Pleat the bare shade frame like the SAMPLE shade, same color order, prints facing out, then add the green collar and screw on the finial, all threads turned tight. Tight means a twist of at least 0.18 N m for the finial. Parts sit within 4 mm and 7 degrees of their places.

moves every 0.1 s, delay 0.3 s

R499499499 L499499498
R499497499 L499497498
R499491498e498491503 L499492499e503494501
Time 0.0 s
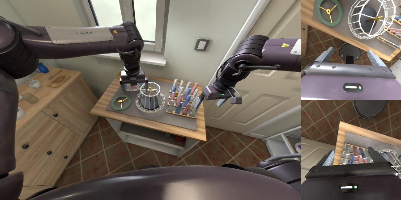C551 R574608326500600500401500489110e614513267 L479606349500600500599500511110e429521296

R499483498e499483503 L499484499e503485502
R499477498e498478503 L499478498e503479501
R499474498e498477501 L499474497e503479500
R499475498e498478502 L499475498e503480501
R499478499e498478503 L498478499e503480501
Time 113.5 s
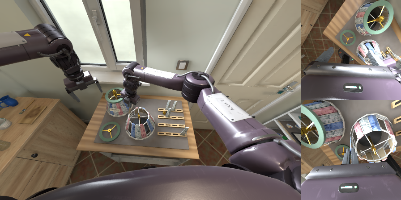C551 R464645349480598502588519457004e543564314 L417606342500600500581500558110e392522273

R500508499
R500505499
R501501499
hold
hold
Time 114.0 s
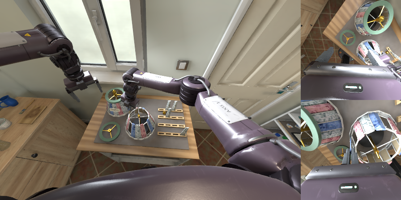C551 R463651349480598502588519456004e540567312 L418606342500600500581500558110e392522273

hold
hold
hold
R503499498
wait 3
R501499499
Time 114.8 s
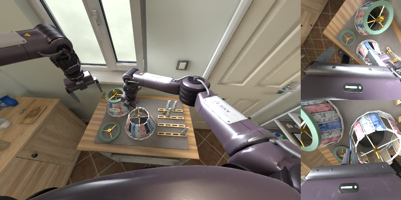C551 R463651349480598502588519456004e541567313 L418606342500600500581500558110e392522273

hold
hold
hold
R501501498
R501503499500500501500
R501504501
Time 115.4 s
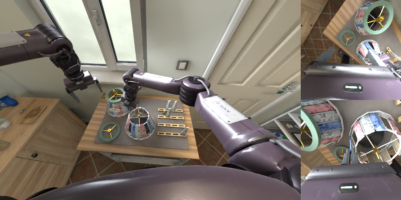C551 R463651349480598502588519456004e541567312 L418606342500600500581500558110e392522273

R502504502
R501505496504500500500
R501505490507501500500
R503505489507501502500
R506505491506501505500
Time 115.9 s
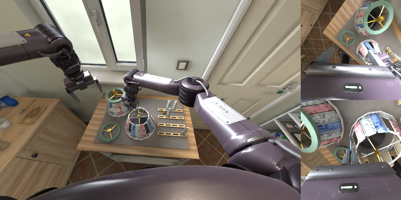C551 R463654350479598504588520457004e541568312 L418606342500600500581500558110e392522273

R505503494
R503500497
hold
hold
hold
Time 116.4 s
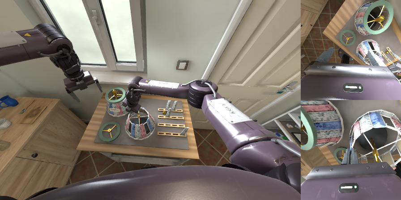C551 R464656346475596512586528457004e549571313 L417606342500600500581500558110e392522273

hold
R502499498500500501516
hold
hold
hold
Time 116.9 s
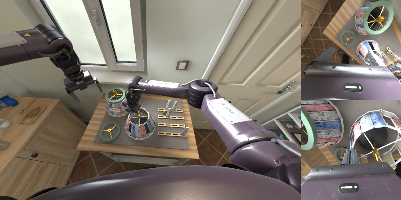C551 R464656346475596512586528457004e550571313 L417606342500600500581500558110e392522273

hold
hold
R502496499
R504489498
R511483499500501500500
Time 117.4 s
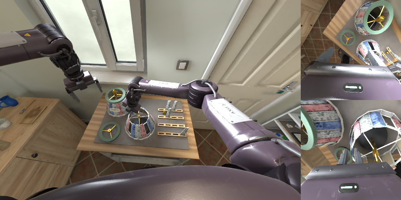C551 R464656346475596512586528457020e550571313 L417606342500600500581500558110e392522273

R522481503499502500500
R535484509498507499500
R548491516495515498500
R555498521492522498500
R556502523491528497500
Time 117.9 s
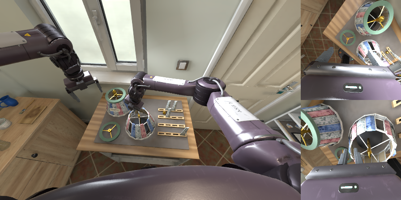C551 R473649348476596512584527452020e558568314 L418606342500600500581500558110e392522273

R556505523491531496500e514498499
R556507523492532495500
R556508523493533494500
R555509522494532494500e500494501
R555511521495530494500e496494502
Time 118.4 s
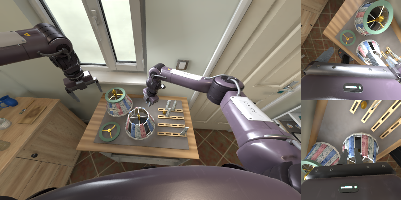C551 R503649361487599506548512413020e570567313 L417606342500600500581500558110e392521273

R552510522496526495500
R545511517497519496500
R536510513499512497500
R527511510500506498500
R517513506
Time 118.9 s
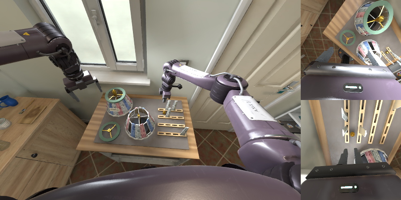C551 R531656374499600500499500400020e570566313 L417606342500600500581500558110e392521272

R509514501
R503514499
R501510498
hold
R501500497
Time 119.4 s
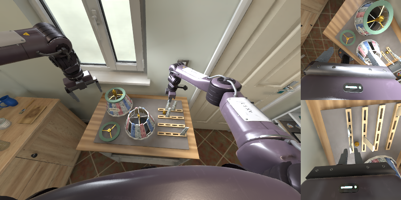C551 R540663378500600500493500400020e566569313 L417606342500600500581500558110e392521272

hold
hold
hold
hold
R500499496
hold
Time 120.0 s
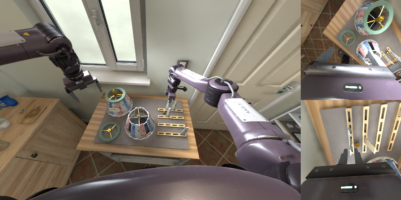C551 R540665378500600500493500400020e566570313 L417606342500600500581500558110e392521272

hold
hold
R500499497500500500480
hold
hold
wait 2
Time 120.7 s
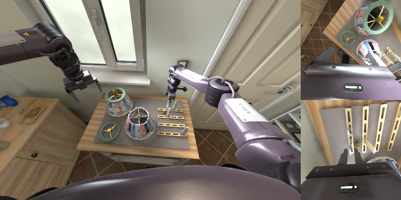C551 R539665377500600500493500400020e566570313 L417606342500600500581500558110e392521272

hold
hold
hold
R501498497
hold
R501493497
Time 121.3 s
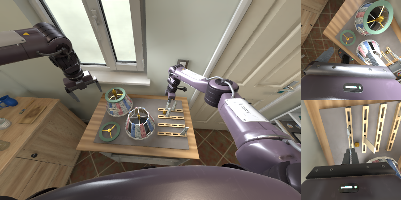C551 R539665377501600500493500400004e566570313 L417606342500600500581500558110e392521272

R501485497
R500476497500497500500
R497467495500492500500e506480502
R490467491500482499500e502472504
R483475487500471497500e494468504
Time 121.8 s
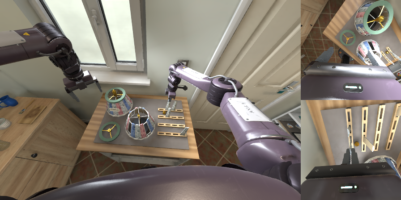C551 R539659377501600500495500400004e569567313 L417606342500600500581500558110e392521272

R479485485500465496500e486470504
R478492484500463496500e485479503
R477496485499462497500
R478500485498462497500
R478498487498463496500
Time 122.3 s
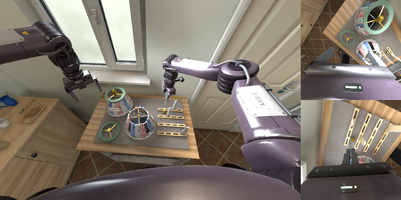C551 R530647371505600502547499412004e569551315 L417605342500600500581500558110e392521272

R478498486498463496500
R478497486498463496500
R478497486497463496500
R478497486496463496500
R478496487496463495500
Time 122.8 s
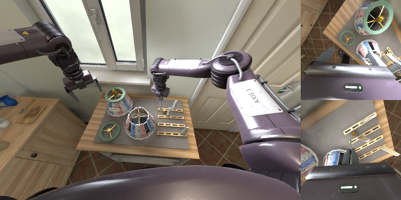C551 R517646364511599504594491466004e560546315 L417605342500600500581500558110e392521272

R478496487496463495500
R477496486495463495500
R477496485495467496500
R476495486496472497500
R478497487497480497500
